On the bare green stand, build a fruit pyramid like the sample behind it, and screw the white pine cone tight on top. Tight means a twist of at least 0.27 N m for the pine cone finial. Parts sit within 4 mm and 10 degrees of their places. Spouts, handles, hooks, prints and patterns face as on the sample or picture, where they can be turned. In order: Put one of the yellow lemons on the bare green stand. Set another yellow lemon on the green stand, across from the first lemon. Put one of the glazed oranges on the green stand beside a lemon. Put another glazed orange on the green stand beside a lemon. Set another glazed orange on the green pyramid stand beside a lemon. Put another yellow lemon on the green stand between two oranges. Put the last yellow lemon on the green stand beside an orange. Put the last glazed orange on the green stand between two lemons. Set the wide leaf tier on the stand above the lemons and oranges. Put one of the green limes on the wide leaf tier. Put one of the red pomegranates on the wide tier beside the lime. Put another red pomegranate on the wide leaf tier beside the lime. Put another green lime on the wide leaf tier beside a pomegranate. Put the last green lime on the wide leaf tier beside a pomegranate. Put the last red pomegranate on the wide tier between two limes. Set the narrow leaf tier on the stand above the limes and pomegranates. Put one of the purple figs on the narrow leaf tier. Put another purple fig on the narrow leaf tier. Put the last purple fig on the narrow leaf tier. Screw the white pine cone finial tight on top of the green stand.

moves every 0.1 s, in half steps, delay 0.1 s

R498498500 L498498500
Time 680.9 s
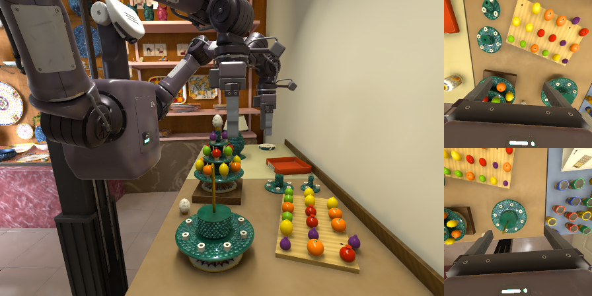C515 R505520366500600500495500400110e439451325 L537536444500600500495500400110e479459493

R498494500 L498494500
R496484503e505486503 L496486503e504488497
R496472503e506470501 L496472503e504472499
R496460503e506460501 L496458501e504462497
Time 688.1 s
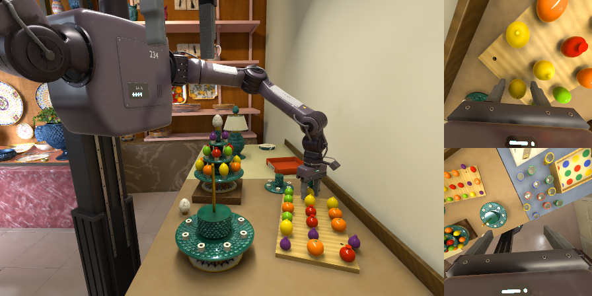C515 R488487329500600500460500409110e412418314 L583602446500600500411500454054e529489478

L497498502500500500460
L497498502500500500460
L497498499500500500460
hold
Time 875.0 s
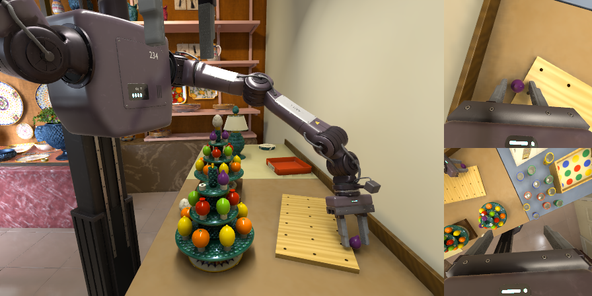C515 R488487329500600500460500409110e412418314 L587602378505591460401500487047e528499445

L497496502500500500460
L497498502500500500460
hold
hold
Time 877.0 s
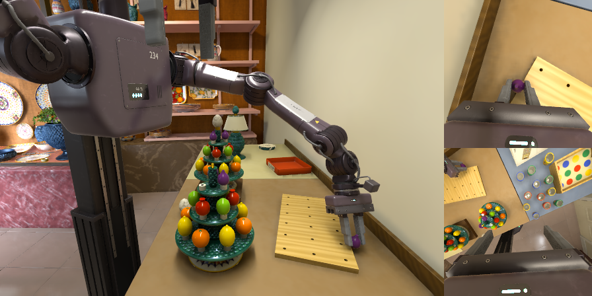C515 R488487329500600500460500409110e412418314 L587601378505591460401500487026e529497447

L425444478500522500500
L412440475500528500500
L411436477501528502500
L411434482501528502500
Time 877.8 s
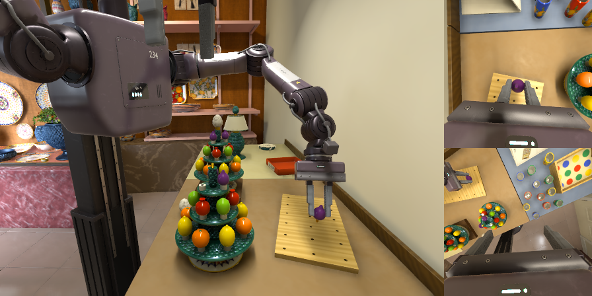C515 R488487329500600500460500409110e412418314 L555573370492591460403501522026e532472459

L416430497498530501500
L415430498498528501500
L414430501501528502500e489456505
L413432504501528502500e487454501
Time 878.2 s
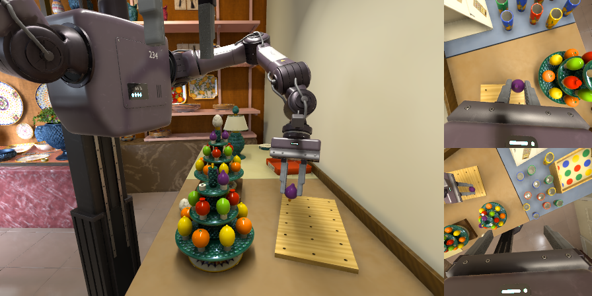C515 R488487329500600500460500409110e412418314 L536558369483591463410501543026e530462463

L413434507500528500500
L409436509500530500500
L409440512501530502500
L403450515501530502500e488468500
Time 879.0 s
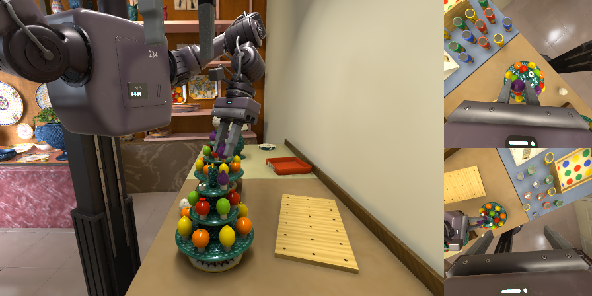C515 R488487329500600500460500409110e412418314 L496536374469592475437500578026e525447464

L455534511499516503500e505512478
L479520508e503510486
L493506504500502500500e502506496
hold
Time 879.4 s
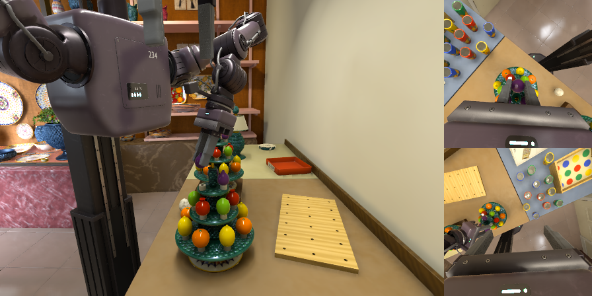C515 R488487328500600500460500409110e412418314 L485542376465591479448500585026e525449460

hold
L499514503
L499530503
L498536501
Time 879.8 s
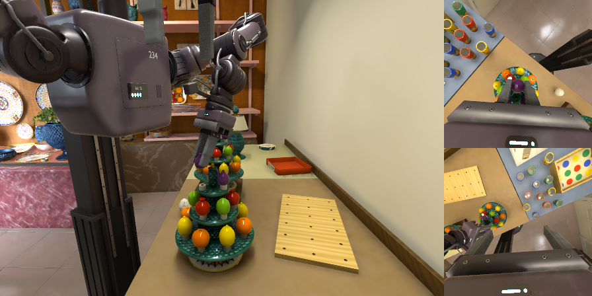C515 R488487329500600500460500409110e412418314 L485543377465591479448500585026e526450460

L498532501
L499526503
L499518503
L497516502
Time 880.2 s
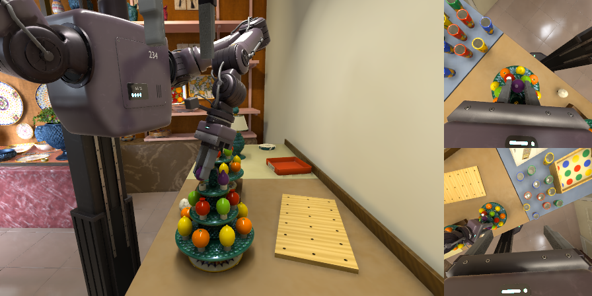C515 R488487328500600500460500409110e412418314 L485550377465591479448500585026e527454458

L497516502
L499510503
hold
L499504503502500499500
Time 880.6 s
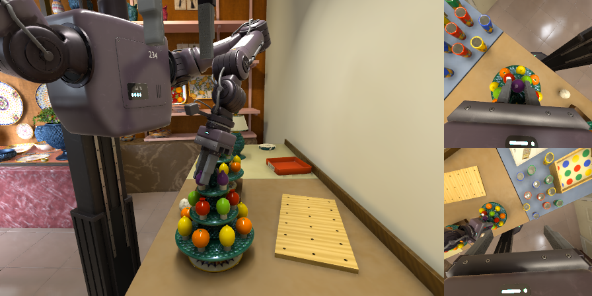C515 R488487329500600500460500409110e412418314 L485553376465591478448500585026e528455457

hold
hold
L499504503500500500510
hold
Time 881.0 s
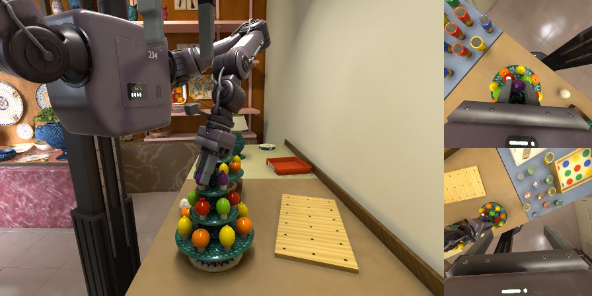C515 R488487329500600500460500409110e412418314 L485553376465591479448500585026e528455456

hold
hold
hold
hold
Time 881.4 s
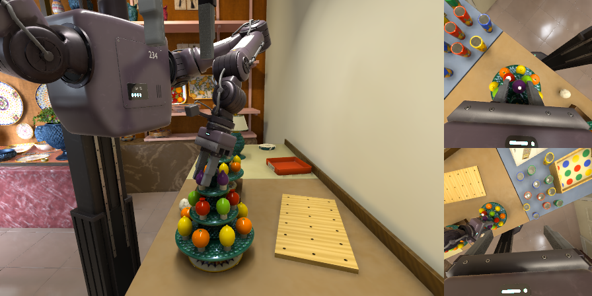C515 R488487329500600500460500409110e412418314 L485554377465591479448500585036e528456456

hold
L497474502
L500448504502498499500e491470515
L508432521502488496500e485460540
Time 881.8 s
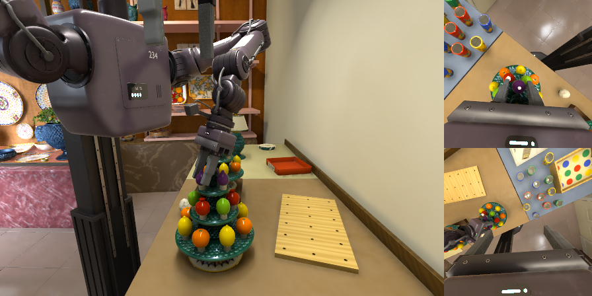C515 R488487329500600500460500409110e412418314 L484552376465591479448500585036e528455457

L520428540503476493500e480460566
L538452561505468492500e480476583
L552488574507466493500e485498582
L557524573507466493500e490516572
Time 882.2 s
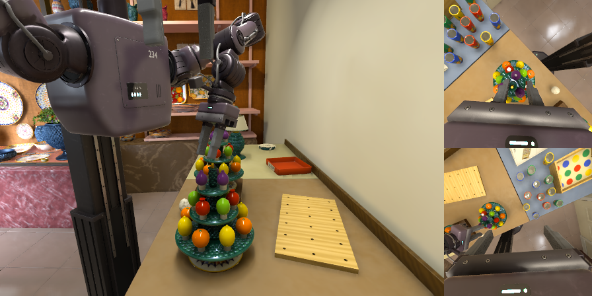C515 R487487328500600500460500409110e412418314 L489538384473593476435501576036e524447471

L557548566507466493500e496524554
L554558558509466495500e500528542
L549562557509466495500e500530538
L541562559510466494500e501544537
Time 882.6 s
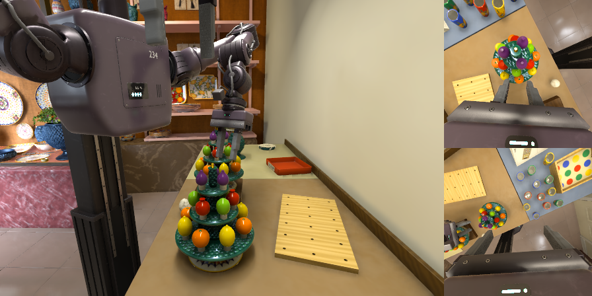C515 R488487329500600500460500409110e412418314 L502547399483596476417500556036e522452484

L536554558510468494500e502552538
L527538552507476496500e497546537
L517522539505482497500e494534529
L506510522e497520514
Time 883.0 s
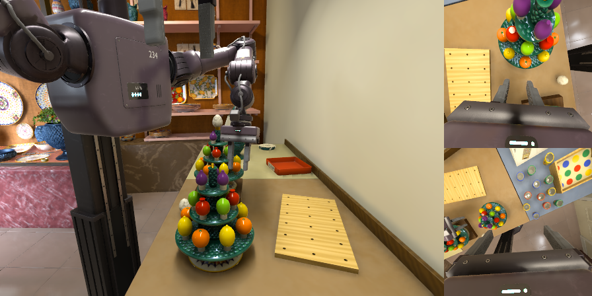C515 R488487329500600500460500409110e412418314 L511559411492597479407500536036e522462494

hold
hold
hold
hold
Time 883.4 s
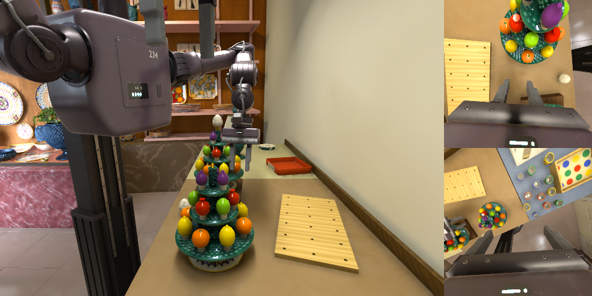C515 R488487329500600500460500409110e412418314 L512560414493598480405500532036e521464496

hold
L498498501
L499498498
hold
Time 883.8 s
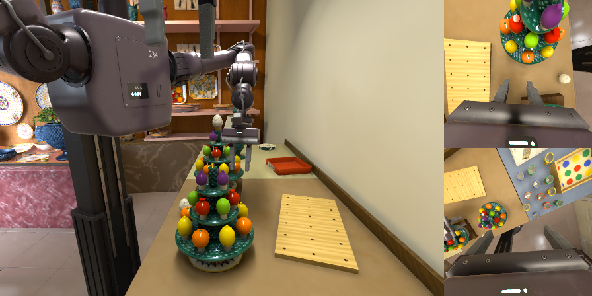C515 R488487329500600500460500409110e412418314 L512560414493598480405500532036e521464496

hold
hold
hold
B497498502
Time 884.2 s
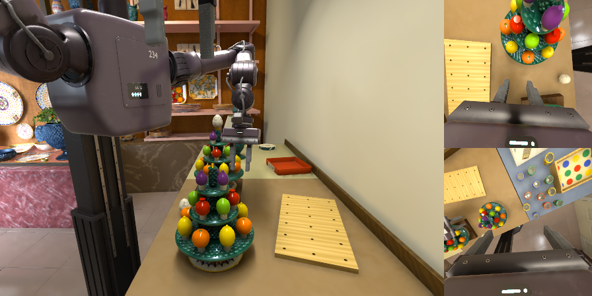C515 R488487329500600500460500409110e412418314 L512560413493598480405500532036e521464496

B489490509
B479479518
B470469525
B463463530
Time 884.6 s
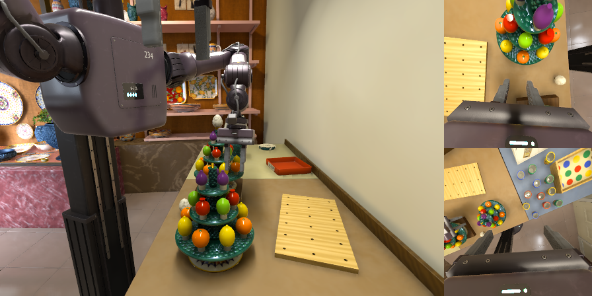C515 R485487329499600500463500407110e408418312 L505561415494598480404500528036e513464496

B460460533
B461460533
B465464529
B472472523
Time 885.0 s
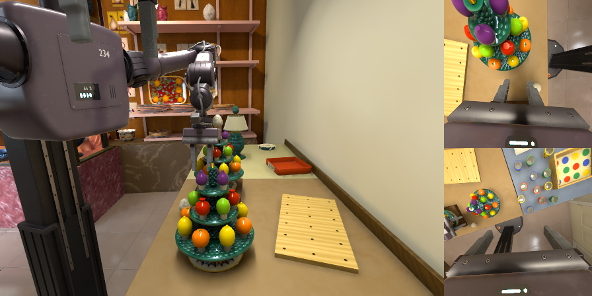C515 R467487325500600500472500404110e396418302 L479560412497598479402501519036e483464496

B482482516
B493493507
hold
hold
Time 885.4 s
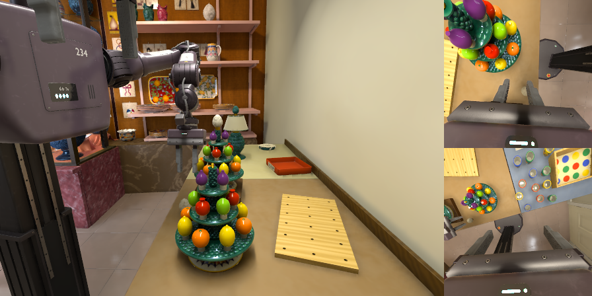C515 R462487323500600500476501403110e392418297 L471560411497598480401500515036e467464494

hold
hold
hold
hold
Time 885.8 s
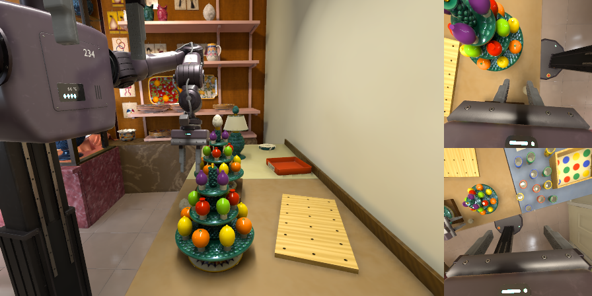C515 R464487325500600500476500403110e391418297 L473560412497598479401500515036e467464495

hold
hold
hold
L494516517504494500522
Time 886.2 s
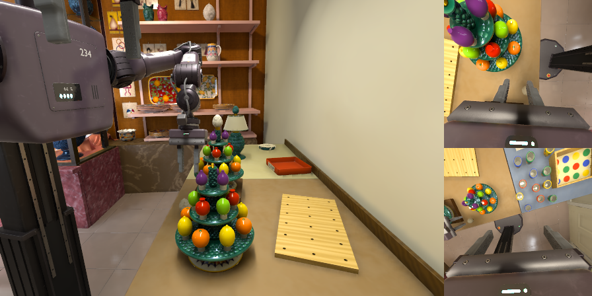C515 R463487324500600500476500403110e391418297 L472560412497598479401500515036e467464494

L485534534508488499500e498526512
L480556547512484497500e499546513
L476574559516478498500e500558511
L473582562519476499500e502554506
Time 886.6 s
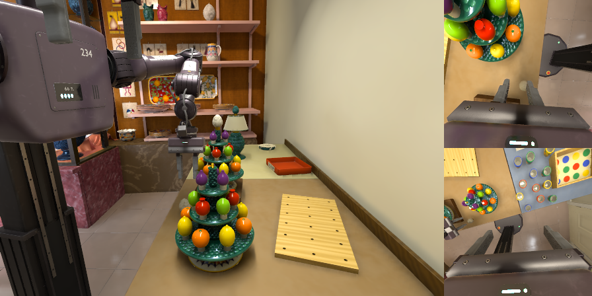C515 R463487324500600500476500403110e391418297 L469570420499599486400500505038e467469496

L469580557518476502500e506548500
L474564543513482501500e502542499
L481544529511488500500e504532499
L489520515506492500500
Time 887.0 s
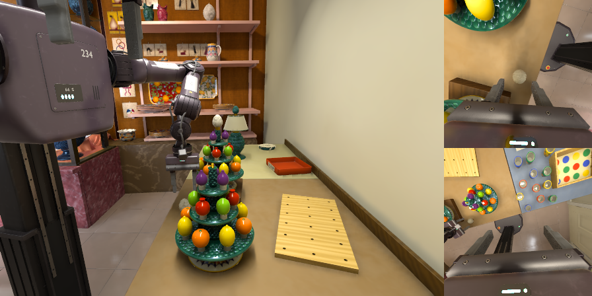C515 R463487324500600500476500403110e391418297 L464586431500600498401500489058e467480497

L494504502
L497500499
hold
hold
hold
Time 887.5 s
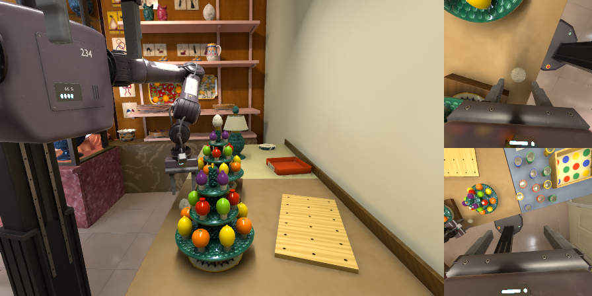C515 R463487324500600500476500403110e391418297 L463587432500600500401500487058e467483497

L499500498
hold
hold
L497498499
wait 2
L497516499
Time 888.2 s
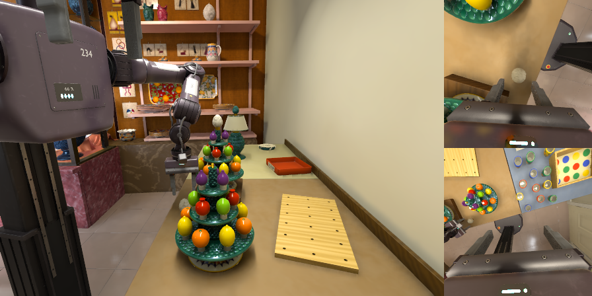C515 R463487324500600500476500403110e391418297 L464587432500600500401500487058e467483497

L496536500
L496552501
L498562501
L497552499e501538491
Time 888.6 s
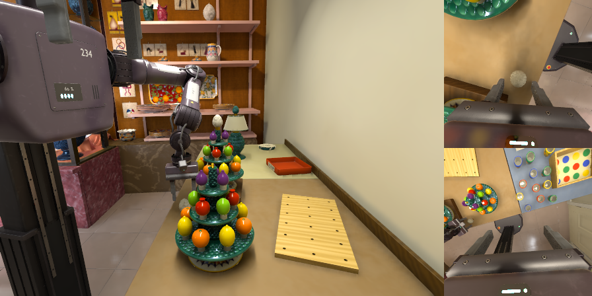C515 R463487324500600500476500403110e391418297 L463595432500600500401500487058e468486495

L497536499e497530499
L498518501
hold
hold
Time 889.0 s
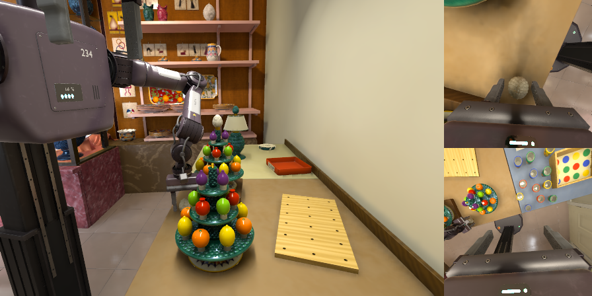C515 R463487324500600500476500403110e391418297 L463604432500600500401500487058e469492494

L497498499500502500460
L497498499500500500460
L498498501500500500460
hold
L498498501500500500460
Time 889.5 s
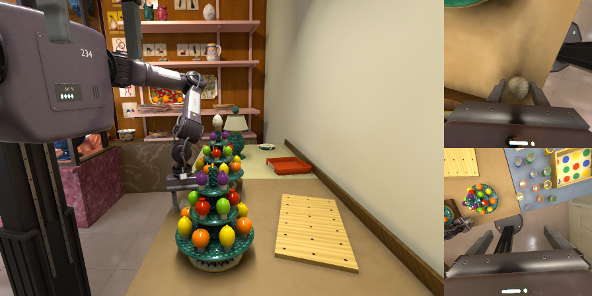C515 R463487324500600500476500403110e391418297 L463603432500600500401500487046e468492494

L497498499500500500490
L497498499500500500490
L497498499500500500490
hold
hold
L498500501
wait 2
L498476501
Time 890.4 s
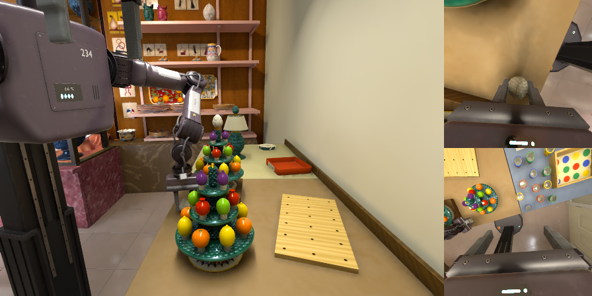C515 R463487324500600500476500403110e391418297 L463603432500600500401500487039e468492494

L500448496500498500500
L506424478500494500500
L512412461500492500500
L517406450502490499500e533458463
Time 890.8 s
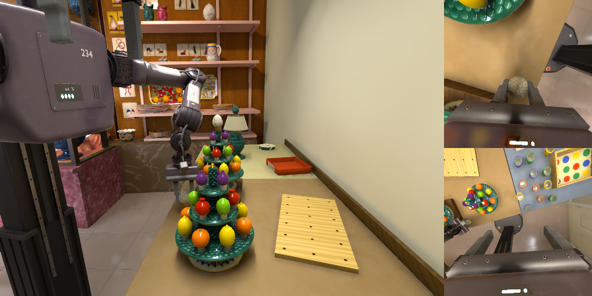C515 R463487325500600500476500403110e391418297 L464591429500600499401500485039e468488495

L521406444502488499500
L522408442500488500500e531444449
L522412442500488500500e529424443
L527412442500488500500e521406438
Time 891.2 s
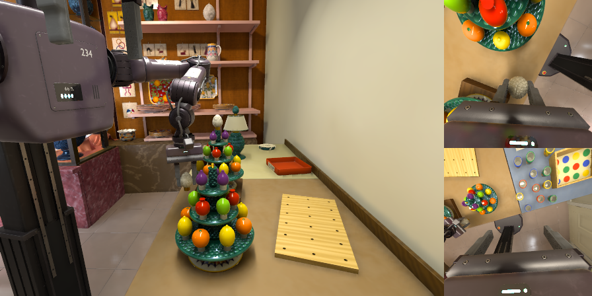C515 R463487324500600500476500403110e391418297 L470571416500600500403500476039e475478486

L529412441500488500500e511408440
L530416439500488500500e503416443
L531418436500488500500e498426447
L537422436500488500500e492432443
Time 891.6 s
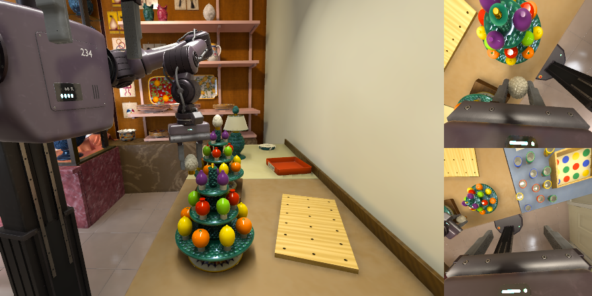C515 R463487324500600500476500403110e391418297 L476552403500600500406500467039e478458473

L541426434500488500500e492444441
L546432432498488501500e490452437
L549444433498488501500e489456433
L543464446499490498500
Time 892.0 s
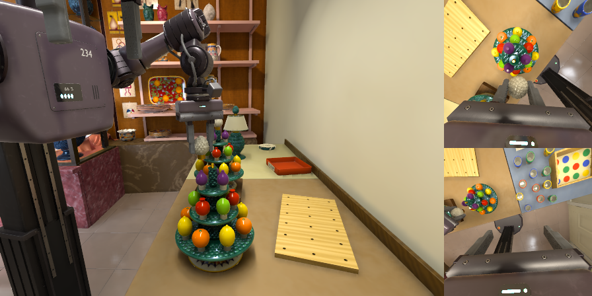C515 R463487324500600500476500403110e391418297 L486536388499600500409499458039e476445460

L533484463499494498500
L517494483
hold
hold
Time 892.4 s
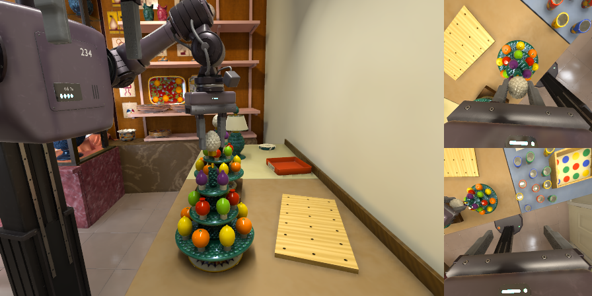C515 R463487324500600500476500403110e391418297 L493533380500600500411500455039e475442451

hold
L497500503500498500500
hold
L499506503
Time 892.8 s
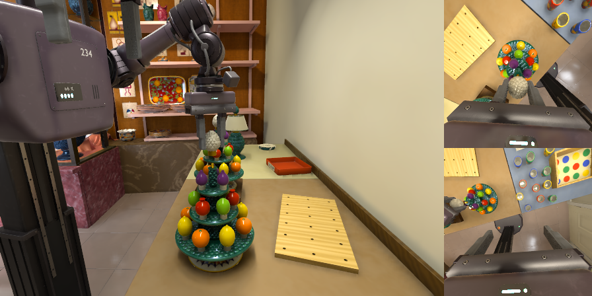C515 R463487324500600500476500403110e391418297 L492533381500600500411500454039e475442451

L499518503
L497524503
R497498503 L497520503
L497514503
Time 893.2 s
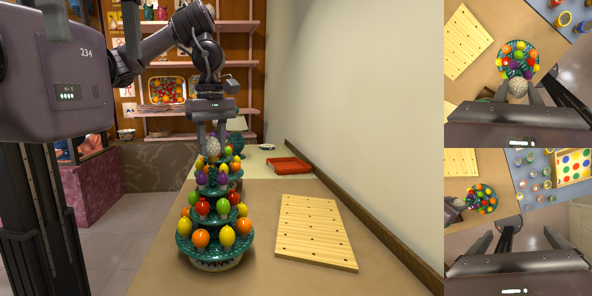C515 R463487324500600500476500403110e391418297 L493537381500600500411500454039e476444451

L497512503
L497510503
L499508503
L499506503
